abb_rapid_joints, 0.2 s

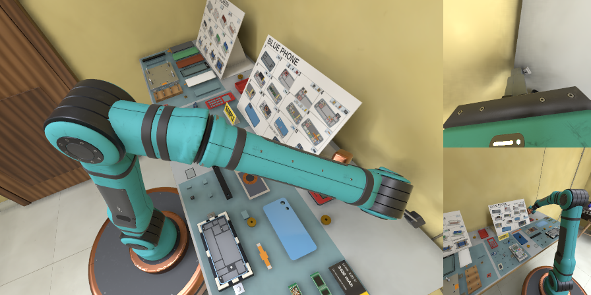R joints 6 13 104 41 46 -169, 836 26 18, 41 44 -80, -53 -60 -60, 0. Camera 496 -282 646, -13 62 -77, 99 2 -15
MoveAbsJ [6.0,12.7,104.3,41.4,46.4,-169.3], vmax, fine, tool0;
g_MoveTo 0.0;

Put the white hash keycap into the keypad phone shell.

MoveAbsJ [6.1,12.7,104.5,41.4,46.4,-169.4], vmax, fine, tool0;
